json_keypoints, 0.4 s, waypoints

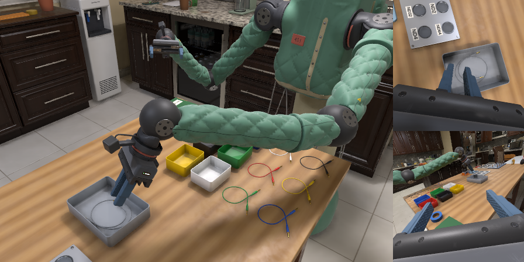R 616 -371 202, 60 80 -7, 80 -60 7, 110. L 1148 109 108, 51 -18 -84, -33 -95 0, 22. Camera 1368 597 602, -58 -61 -53, -73 69 1
{"right": {"points": [543.7, -466.5, 210.3, 564.0, -332.2, 197.0, 667.8, -409.9, 206.6]}, "left": {"points": [1086.6, 130.6, 209.1, 1140.8, 89.8, 107.9, 1154.4, 129.1, 107.9]}}

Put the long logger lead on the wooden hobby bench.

{"right": {"points": [543.9, -466.2, 210.3, 564.2, -331.9, 197.0, 668.0, -409.5, 206.7]}, "left": {"points": [1096.9, 122.3, 189.8, 1152.5, 80.6, 89.9, 1166.3, 119.7, 89.8]}}
